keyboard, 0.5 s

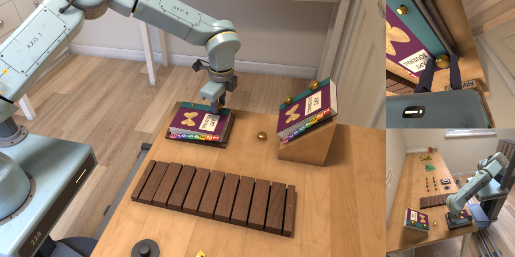R 49 553 733, 0 100 1, 55 -1 84, 31. Base. Camera 611, -4 66 75, 100 6 0

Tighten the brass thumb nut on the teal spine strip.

> a5 r1 q21 x31
